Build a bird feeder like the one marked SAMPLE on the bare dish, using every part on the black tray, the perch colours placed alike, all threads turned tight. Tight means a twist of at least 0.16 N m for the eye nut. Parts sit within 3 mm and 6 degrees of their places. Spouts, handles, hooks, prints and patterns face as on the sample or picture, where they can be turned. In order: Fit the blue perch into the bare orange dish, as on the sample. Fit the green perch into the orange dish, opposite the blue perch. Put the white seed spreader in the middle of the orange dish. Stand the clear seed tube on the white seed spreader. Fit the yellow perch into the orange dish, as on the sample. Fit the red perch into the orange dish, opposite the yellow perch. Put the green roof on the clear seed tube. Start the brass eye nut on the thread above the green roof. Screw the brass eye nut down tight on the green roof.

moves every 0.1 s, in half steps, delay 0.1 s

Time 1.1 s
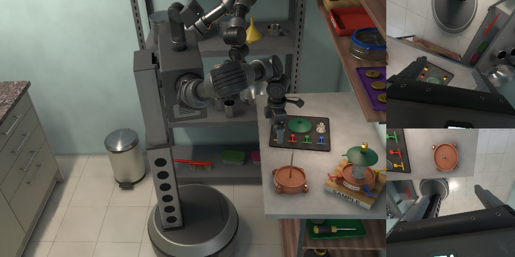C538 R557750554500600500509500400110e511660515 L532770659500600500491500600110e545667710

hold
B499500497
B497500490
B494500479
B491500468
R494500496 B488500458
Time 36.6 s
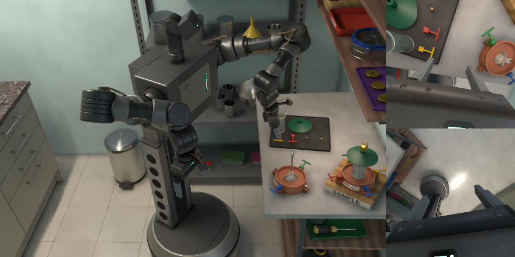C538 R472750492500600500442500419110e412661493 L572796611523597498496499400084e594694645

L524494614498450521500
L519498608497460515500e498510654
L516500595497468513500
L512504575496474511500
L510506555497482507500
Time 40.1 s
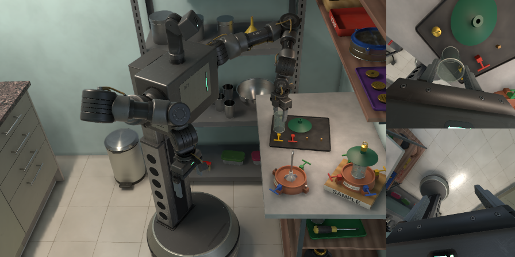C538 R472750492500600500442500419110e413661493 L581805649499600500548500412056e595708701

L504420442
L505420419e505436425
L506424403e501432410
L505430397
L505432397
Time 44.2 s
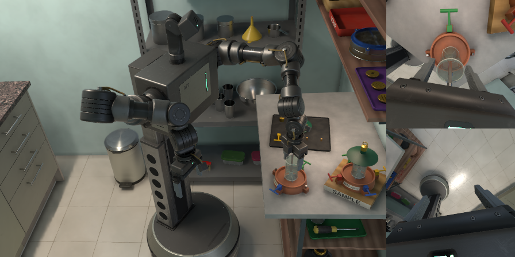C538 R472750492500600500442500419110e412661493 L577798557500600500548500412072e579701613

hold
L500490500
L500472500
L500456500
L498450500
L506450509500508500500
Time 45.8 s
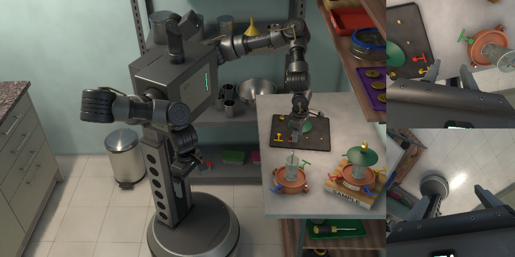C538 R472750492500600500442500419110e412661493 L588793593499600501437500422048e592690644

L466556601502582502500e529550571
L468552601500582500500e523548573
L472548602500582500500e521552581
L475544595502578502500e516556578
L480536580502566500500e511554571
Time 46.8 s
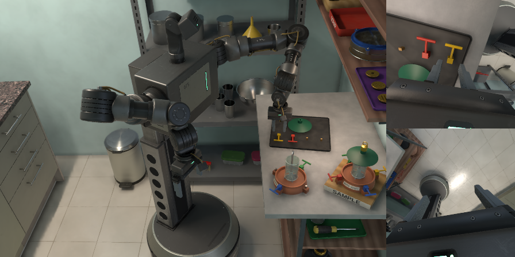C538 R472750492500600500442500419110e413661493 L577814633501600503403500523039e600712677

L500500500500500500500
hold
hold
hold
hold
L502518498500500500491
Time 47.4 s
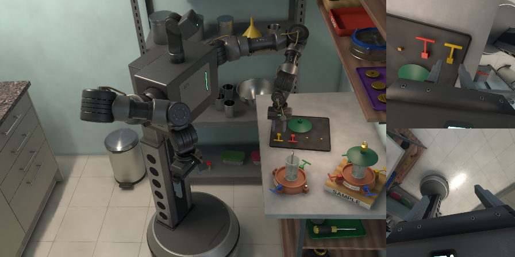C538 R472750492500600500442500419110e413661493 L577814633501600503403500523039e600713677

L504538497498500500487
L504542499
L502534500500498500500
L500520500
hold
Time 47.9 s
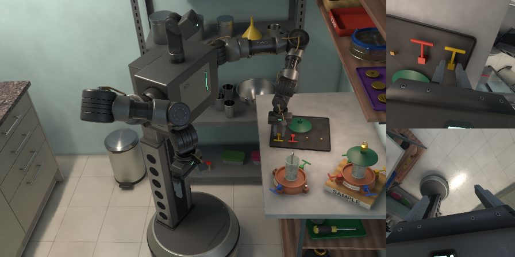C538 R472750492500600500442500419110e413661493 L578822633501600503403500523026e601719676

hold
L500498500500500500473
hold
hold
hold
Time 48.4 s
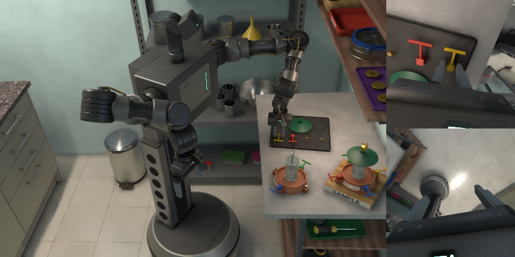C538 R472750492500600500442500419110e413661493 L577822633501600503403500523026e601719676

hold
hold
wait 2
L501480496
L506458489500498500500
L518448461500488500500
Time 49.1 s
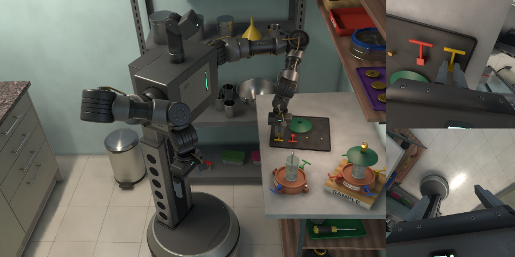C538 R472750492500600500442500419110e413661493 L578821633501600503403500523015e601718676

L531450432500480500500e498456453
L541456405500472500500e495462429
L547460392498464500500e492472422
L548462386498458500500
L546462386498456498500
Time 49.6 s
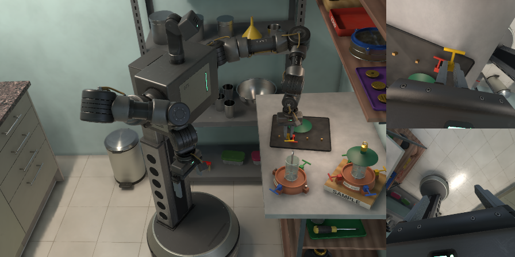C538 R472750492500600500442500419110e412661493 L586809613500600502400500502015e600709663

L540462389498452498500
L537462386498448498500
L531468383498450498500
L522474379498454498500
L507482378500460498500
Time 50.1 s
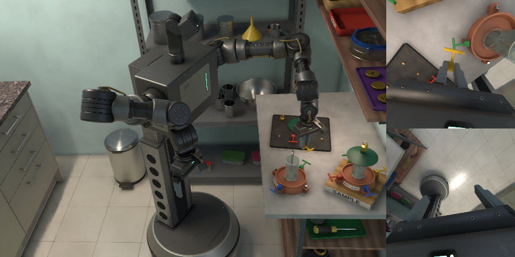C538 R472750492500600500442500419110e412661493 L597798582499600501410499457015e594706638

L495492378500466498500
L480512386498476498500
L473532399498484498500
L476552425500492498500
L483566446500494498500
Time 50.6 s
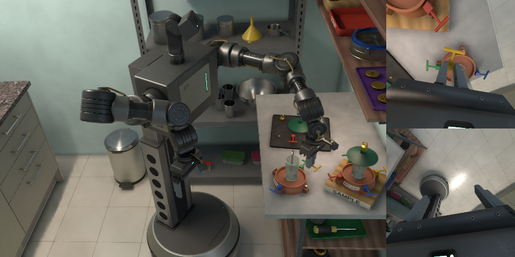C538 R472751491500600500442500419110e412661493 L594799551499600500425499434015e577712608

L491560467
L496542482
L499522494
hold
hold
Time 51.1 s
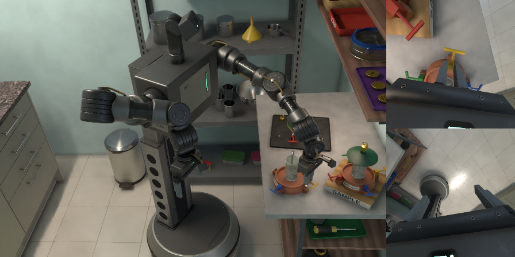C538 R472750492500600500442500419110e412661493 L591812542500600500427499432015e565724596

hold
L498510500
L496522499500502498500
L496528499
L500528500
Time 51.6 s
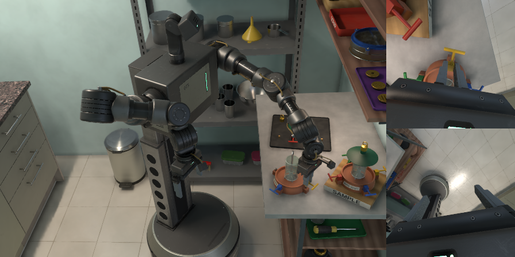C538 R472750492500600500442500419110e412661493 L591814543500600499427500432015e565726596

L500532502
L498538500
L500532500
L500524500
L500516500
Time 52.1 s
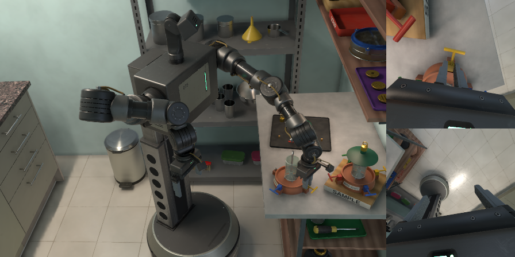C538 R472750492500600500442500419110e412661493 L591818542501600499426500432015e563730595

L500508502
L500502502
L500500502
hold
hold
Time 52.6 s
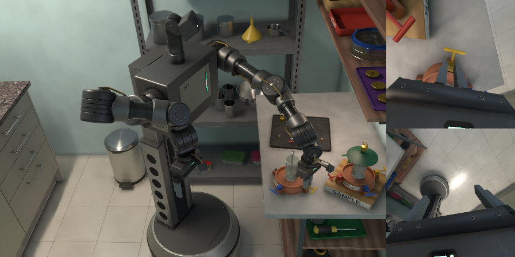C538 R472750492500600500442500419110e412661493 L591818542501600499426500432015e564729596

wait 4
L498500502500500500513
hold
hold
L500498500
L500486500
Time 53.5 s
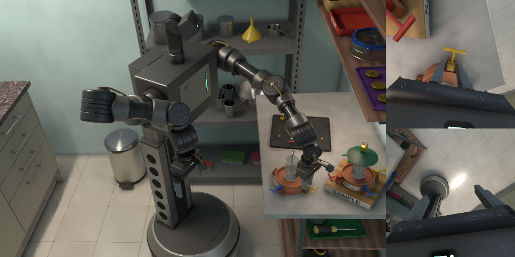C538 R472750492500600500442500419110e412661493 L591818543501600499426500432028e564729596

L500468500
L504444509
L511424522500502500500
L524420544500508502500
L538432572500512502500
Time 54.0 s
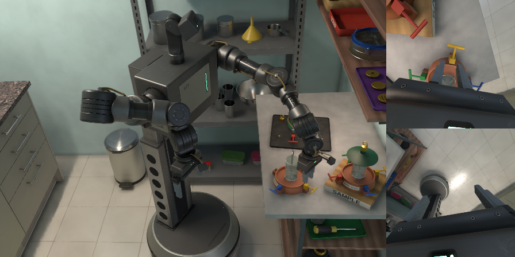C538 R472751491500600500442500419110e412661493 L592807545501600499426500433028e570719601

L542452593500518502504
L539474606500526502500e571454606
L526494615502536502507
L511510618502544502500
L496524617502548502500
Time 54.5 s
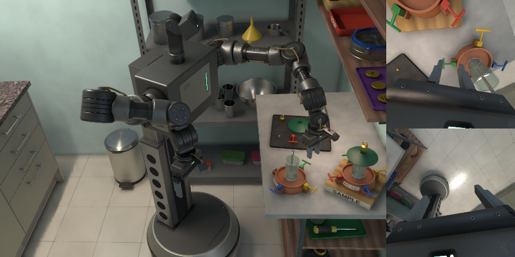C538 R472750492500600500442500419110e412661493 L601796569500600500413500450035e588706626

L485534615502550502500
L481538614504548501504
L482536616504546501500
L481532614502542502500
L481528614502536502500
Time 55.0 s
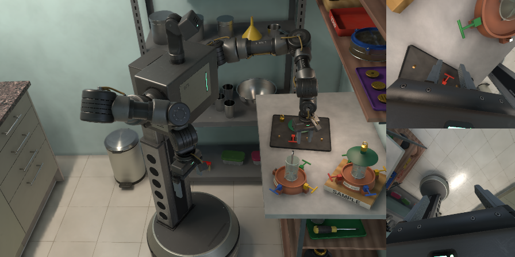C538 R472750492500600500442500419110e412661493 L598804600500600502400500493039e598706653

L483526604502530502500
L486526587502526500500
L487526566502520500500e503524561
L491522545500512500500e501526543
L495514526500506500500e500520529
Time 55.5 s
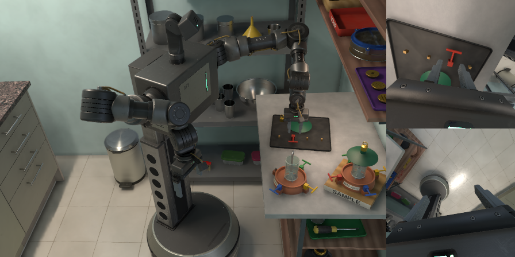C538 R472750492500600500442500419110e412661493 L594812626501600503402500521039e600710675

L498506511e499506506
Le500500498
L502498498
hold
hold
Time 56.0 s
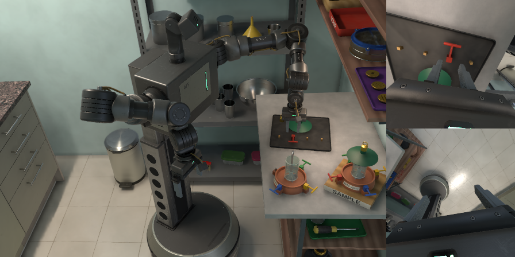C538 R472750492500600500442500419110e413661493 L593814630501600503403500523039e600712679

hold
hold
L500500498
hold
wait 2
L504518497502500500491
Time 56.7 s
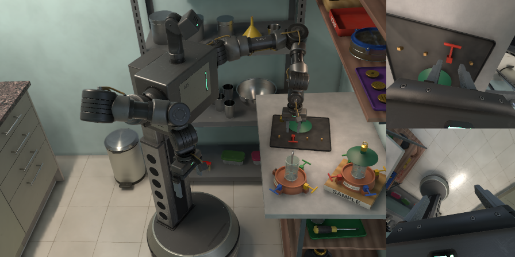C538 R472750492500600500442500419110e413661493 L593814629501600503403500523039e600712678

L505538495502498500488
L503542495502498502500
L502534498
L502520500
hold
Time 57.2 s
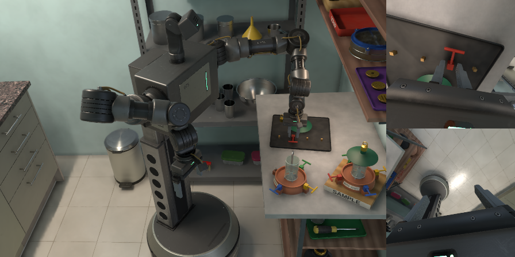C538 R472750492500600500442500419110e413661493 L594822628500600505402499522027e601718675

hold
L498500500500500498473
L500500500
hold
hold
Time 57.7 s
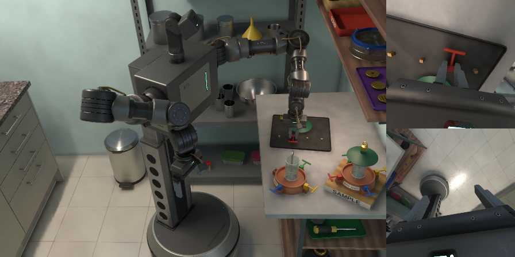C538 R472750492500600500442500419110e413661493 L594822628501600504402500522016e601718675

hold
hold
L500480500500498500500
L498464500500492500500
L495460497500474500500
L495468495500454500500
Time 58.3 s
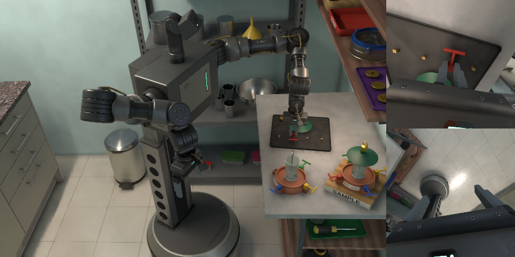C538 R472750492500600500442500419110e413661493 L594818628501600504401500517015e601716676

L492474493500434502500
L492478491500420500500
L490482490500414500500e500492502
L490486490498412500500e498496500
L487488488500412500500
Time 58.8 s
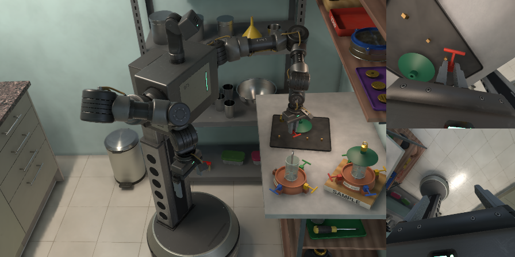C538 R472750492500600500442500419110e413661493 L592811626498600503413500451015e601714677

L487488486500414500500
L486488481500414498500
L483490479500412498500
L481490475500412500500e499498478
L478492472500412500500
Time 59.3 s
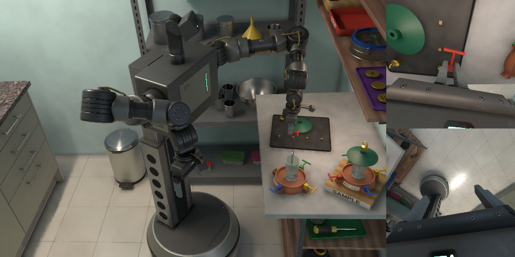C538 R472750492500600500442500419110e412661493 L588808621497600501475500403015e601714675

L475492467500414498500
L472494463500414498500
L471494457500414500500e498486449
L468496454500412500500e493480436
L465496448502412500500e491492430
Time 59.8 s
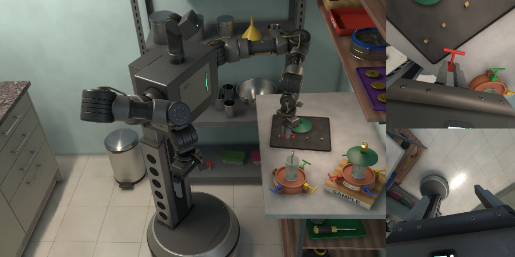C538 R472750492500600500442500419110e413661493 L581806611498600499553500415015e601714666

L462498445502412500500e492502432
L463500442500412500500e488506431
L465502442500414500500e483492428
L466502438500412500500e478492423
L470504433500412500500e476502425
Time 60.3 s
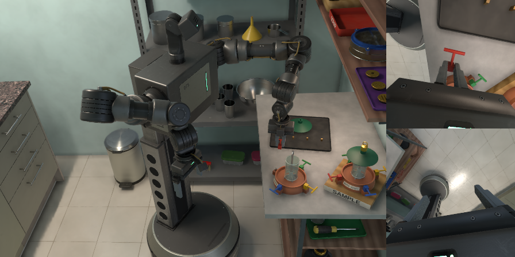C538 R472750492500600500442500419110e413661493 L571806596500600499598500481015e598712647

L473510428500414500500
L477512427500416500500
L481516437500426502500
L485516446500438500500
L489516459500456500500
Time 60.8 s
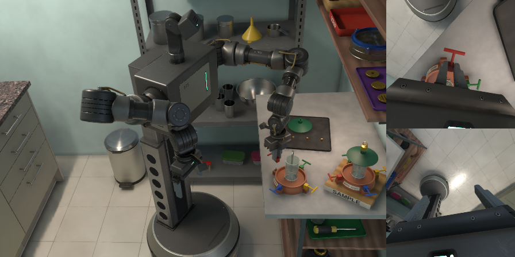C538 R472751492500600500442500419110e413661493 L564810578499600500585500553015e591717628

L492514473500470500500
L497508486500484500500
hold
hold
hold
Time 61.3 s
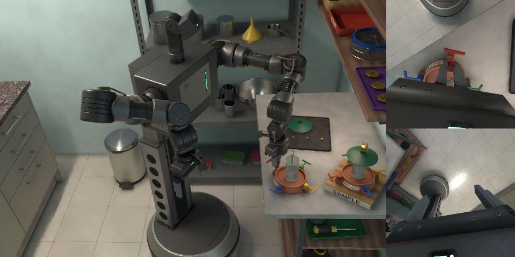C538 R472750492500600500442500419110e413661493 L563812572500600500573500568015e588720622

hold
L498510500
L496520503
L496526503500498500500
L500528500
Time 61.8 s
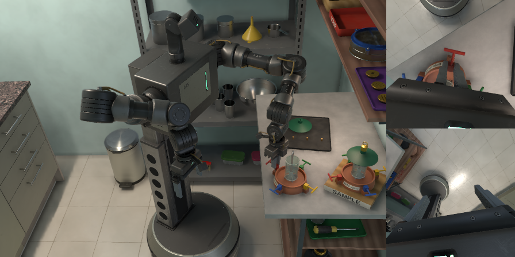C538 R472750492500600500442500419110e413661493 L563815573500600500573500568015e588722622

L500530500e497516496
L500532500e497518496
L500524500e497514496
hold
L500516500
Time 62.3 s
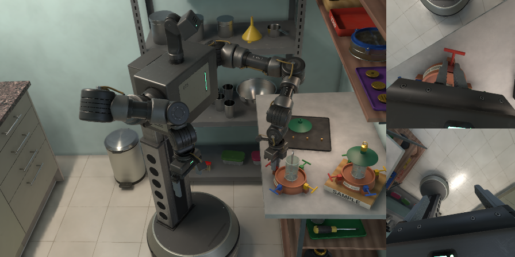C538 R472750492500600500442500419110e412661493 L562818573500600500573500569015e587724622

L500506502
L500502500
L500498500
hold
hold
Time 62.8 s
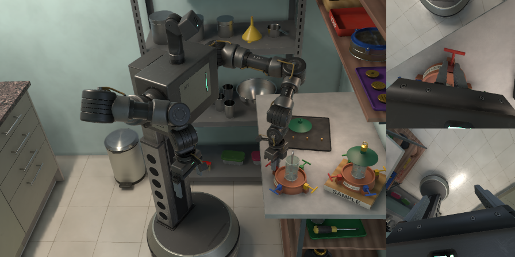C538 R472750492500600500442500419110e412661493 L562818573500600501573500569015e587724622

hold
L500498500500500500513
hold
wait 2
L500496502
L503480504
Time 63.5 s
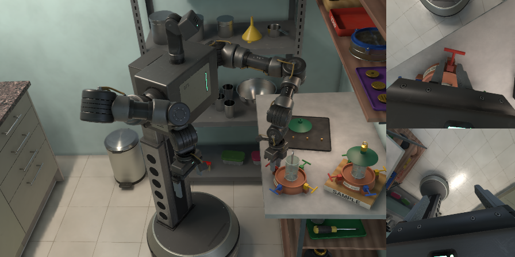C538 R472750492500600500442500419110e412661493 L562818573500600500573500569028e587724622

L506464511500502500500
L518458537
L533462569500504500504
L548468592500506500500e542466593
L557476607500506500509e539464606
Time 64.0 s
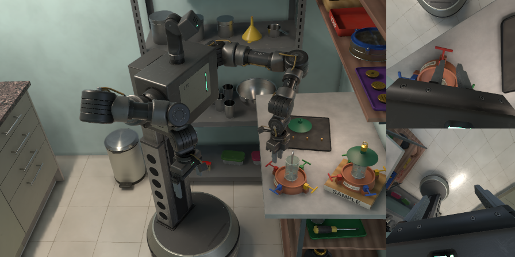C538 R472751491500600500442500419110e412661493 L566809580500600500574500567028e592718630

L560484612500506500500e532470614
L558492612500508500506e528480623
L560502610500508500500
L562510610502508502505
L562512610502506502500
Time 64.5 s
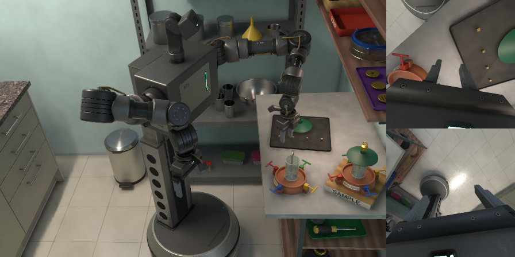C538 R472750492500600500442500419110e413660493 L582806610500600499578500562043e600712662

L561510608500506500500
L562506610500508498500e485496614
L560502608e479494605
L552500593500506500500
L545502578
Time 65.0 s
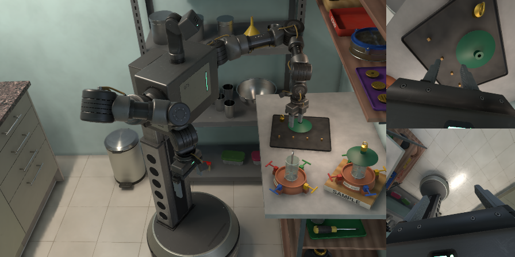C538 R472750492500600500442500419110e413661493 L599808639500600500582500557048e598713694

L532504557502504500500
L522504538
L512502518
hold
hold
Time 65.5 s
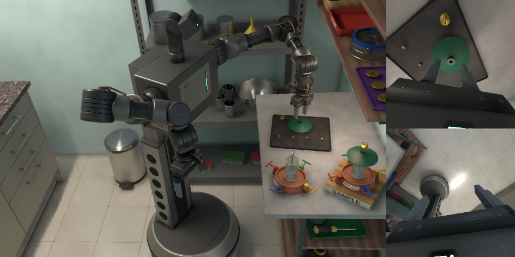C538 R472750492500600500442500419110e413660492 L607809653500600500584500555048e594714706

hold
hold
L500516500500500500492
L502530500500500500486
L502536500
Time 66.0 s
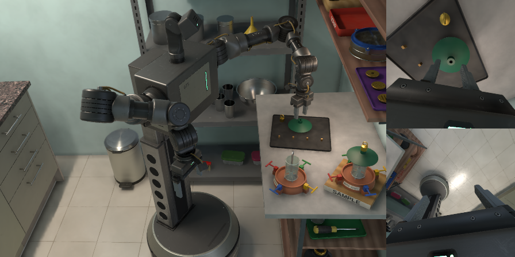C538 R472750492500600500442500419110e413660492 L607810653500600500584500555048e594715706

L502534498500500500485
L500530500
L500522500
L500512500
hold
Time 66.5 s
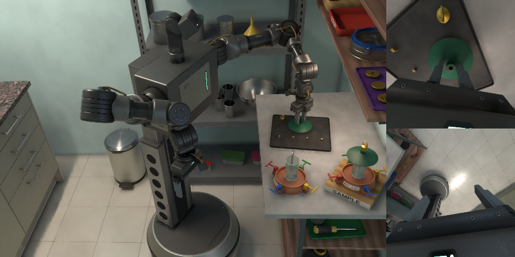C538 R472750492500600500442500419110e413660492 L607818653499600501584500555033e595719704

hold
L500500500498500498481
hold
L498500500500500500500
hold
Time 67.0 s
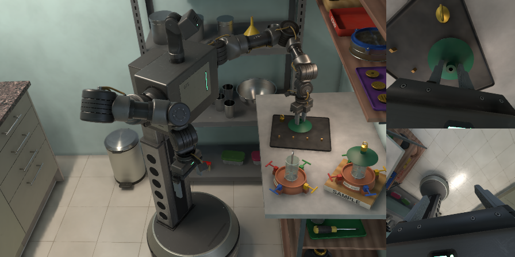C538 R472750492500600500442500419110e413660492 L607819653500600500584500555028e595719704

hold
hold
L500500500500500500493
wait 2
L500478498
L498454490
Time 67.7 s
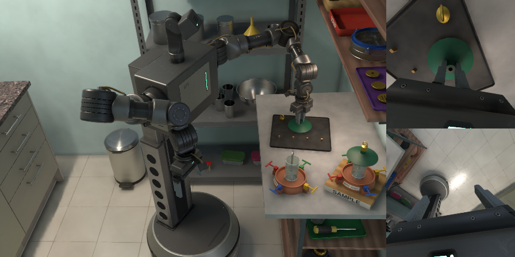C538 R472750492500600500442500419110e413660492 L607819653500600500584500555020e595719704

L488438464e506464480
L480432435e514458452
L475432411502502500500e519458426
L472438398e519458414
L471444394500502502500e512448403
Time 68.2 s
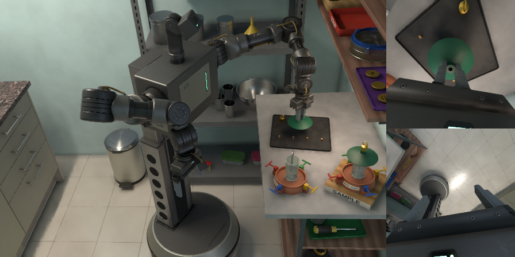C538 R472750492500600500442500419110e413661493 L603802638501600500584499554020e597710695

L471444394e505442399
L471444394500502500500e501454398
L470446394500504500500e494458401
L469446392e483446397
L468444394e475446401
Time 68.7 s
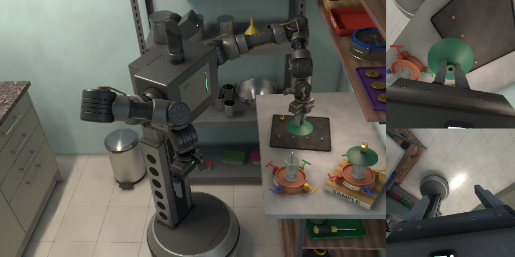C538 R472750492500600500442500419110e413661493 L595787609500600500585500552020e598698668

L468442396e470454408
L469444402e468462415
L474452414498502500500
L478460425
L483474446
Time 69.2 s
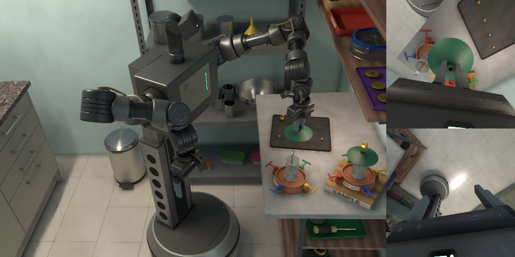C538 R472750492500600500442500419110e413661493 L587773583500600500586500551020e590686643

L488482464e476480464
L496492482
L499496494
hold
hold
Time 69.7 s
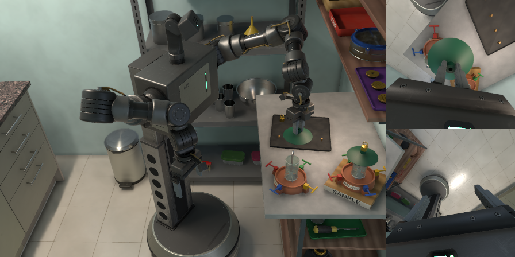C538 R472750492500600500442500419110e413661493 L585769575500600500586500551020e586682635

hold
hold
L490500480
L481500459
L474500444
